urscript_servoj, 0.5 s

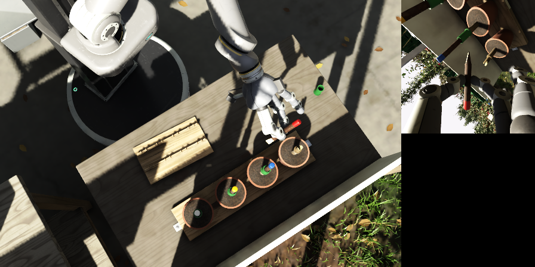R joints -85 56 -98 118 -85 -33 19, 696 63 291, 81 -24 -54, -15 80 -57, 7, tips 0 -17 175, 30 97 176, 0 13 177, -30 95 176. Torso joints 676. Base. Camera 673 -256 1443, -12 15 -98, 78 62 -1
servoj([-1.4860, 0.9767, -1.7161, 2.0637, -1.4859, -0.5714, 0.3280])
rq_move(243)
set_thumb([0.000, -0.017, 0.175])
set_index([0.030, 0.097, 0.176])
set_middle([0.000, 0.013, 0.177])
set_ring([-0.030, 0.095, 0.176])
set_torso([0.676])
set_base([0.000, 0.000, 0.0000])

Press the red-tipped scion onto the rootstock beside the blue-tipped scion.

servoj([-1.3809, 1.0439, -1.5486, 2.0004, -0.9537, -0.3966, 0.4493])
rq_move(255)
set_thumb([0.000, 0.013, 0.158])
set_middle([0.000, -0.032, 0.146])
